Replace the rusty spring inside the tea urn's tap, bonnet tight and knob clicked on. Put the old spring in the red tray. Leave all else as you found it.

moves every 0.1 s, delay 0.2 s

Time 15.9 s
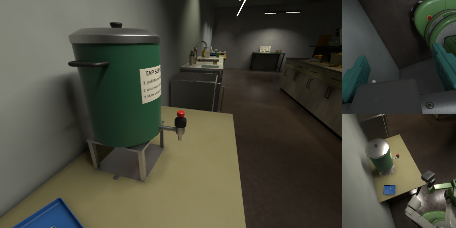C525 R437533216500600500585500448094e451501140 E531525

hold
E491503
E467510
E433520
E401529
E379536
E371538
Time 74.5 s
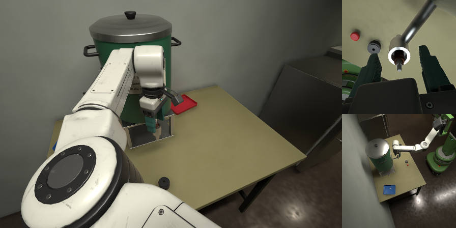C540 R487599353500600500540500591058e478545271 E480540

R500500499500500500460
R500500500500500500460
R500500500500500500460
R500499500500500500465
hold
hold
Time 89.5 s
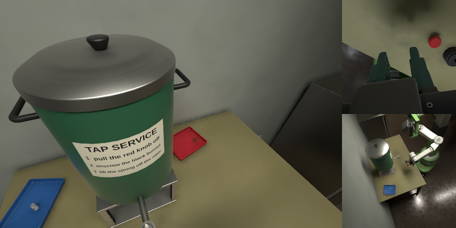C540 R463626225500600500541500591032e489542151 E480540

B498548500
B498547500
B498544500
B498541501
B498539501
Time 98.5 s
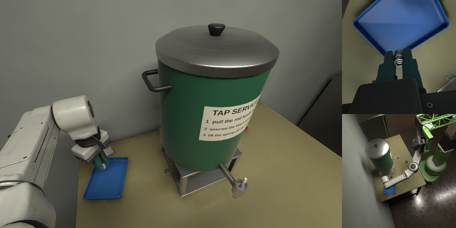C540 R441621326500600500541500591014e468548249 E480540

B470487500
B462483500
B456481500
B450478500
B444476500
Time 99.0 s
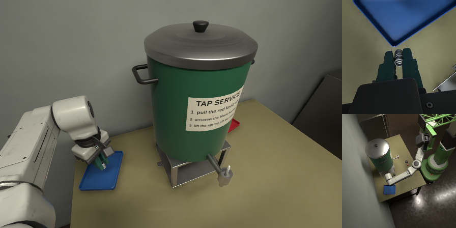C540 R441621326500600500541500591014e470548247 E480540

B441475500
B441475500
B443475500
B446476500
B450478500
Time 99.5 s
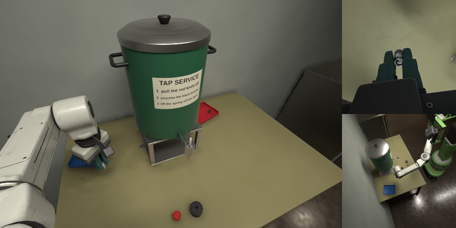C540 R441621326500600500541500591014e471548247 E480540

B455481500
B463484500
B472488500
B482492500
B492496500
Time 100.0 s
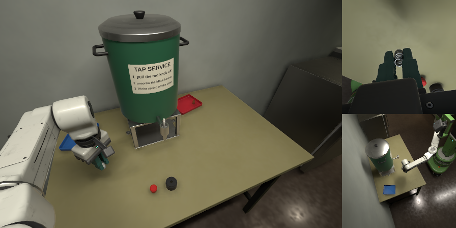C540 R441621326500600500541500591014e469548248 E480540

hold
hold
hold
hold
hold
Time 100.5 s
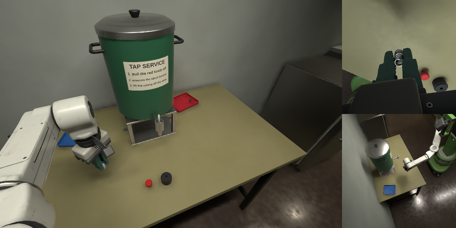C540 R441621326500600500541500591014e468548249 E480540

Re501506498
Re502512498
Re502512500
Re503513500
R500498500e503513500
R501489500e500504499
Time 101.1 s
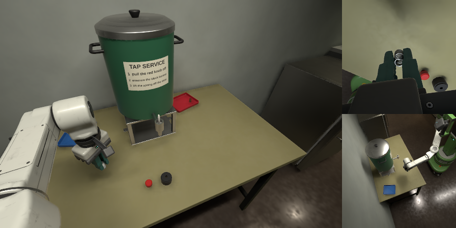C540 R441621326500600500541500591014e469554249 E480540

R501477500
R503464501
R507455504
R512451507
R518452510
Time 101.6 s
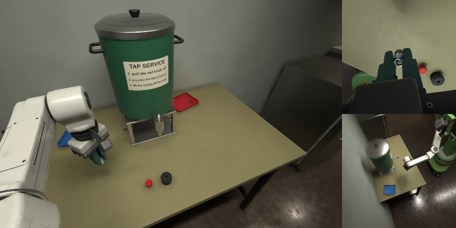C540 R442609326500600500541500591014e468549248 E480540

R525457514
R531463517e505492517
R538471521
R542480523
R543487526e510493524
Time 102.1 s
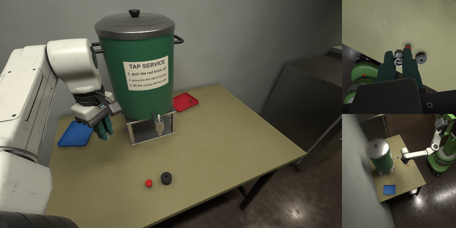C540 R455587334500600500541500591014e469543255 E480540

R544493527e511491525
R544498528
R541500528
R534502526
R527505523
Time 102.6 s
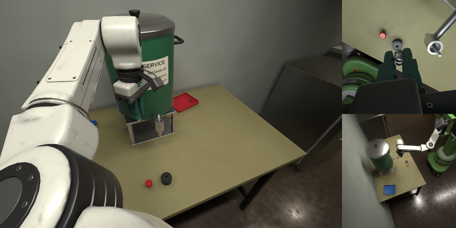C540 R479582348500600500541500591014e476540269 E480540

R518509517
R509512510
R503509504
hold
R500500500
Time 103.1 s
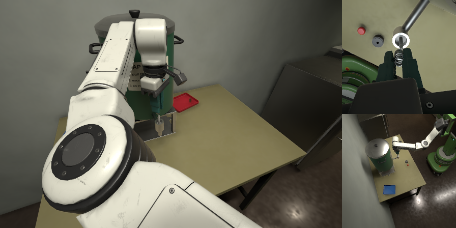C540 R489586357500600500541500591014e482542276 E480540

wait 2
R500501500
R500503500
R500505500
R500505500
R500505500
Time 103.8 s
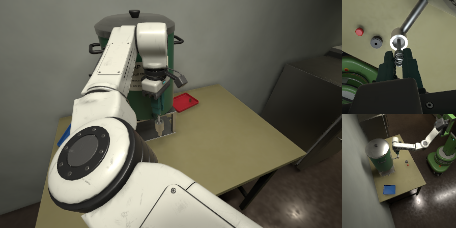C540 R489588358500600500541500591014e482543276 E480540

R500505499
R500505499e499499500
R500504500
R500504500
R501505500
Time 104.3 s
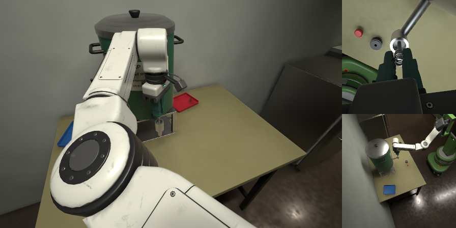C540 R489591358500600500541500591014e482544276 E480540

R501505500
R500505500
R500505500
R500505500
R500504500
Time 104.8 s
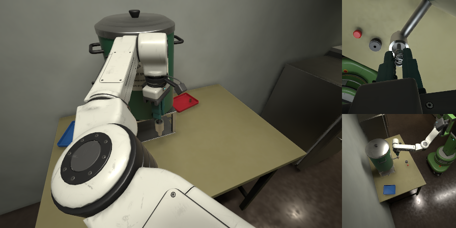C540 R489593358500600500541500591014e482545276 E480540

R500504499
R500505499
R500505500
R501505500
R501505500
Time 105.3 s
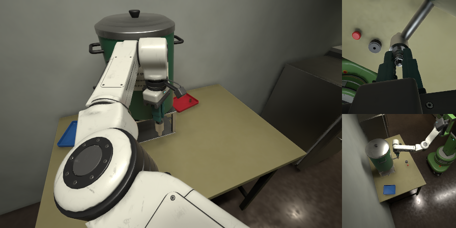C540 R489596358500600500541500591014e482547276 E480540

R500505500
R500504500
R500503500
hold
R500500499
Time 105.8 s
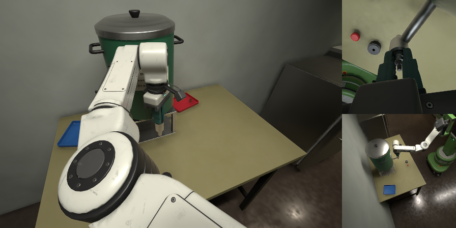C540 R489599358500600500541500591014e482548276 E480540

hold
hold
R500500500500500500540
R500500500500500500540
R500500500500500500540
R500499500500500500540
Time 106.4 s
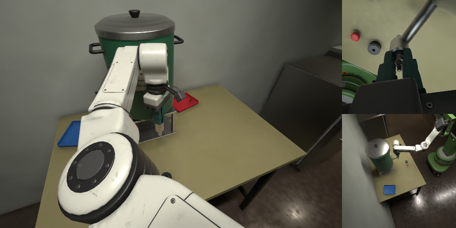C540 R489599357500600500541500591014e482548275 E480540

R501499500500500500539
hold
R500500500
hold
hold
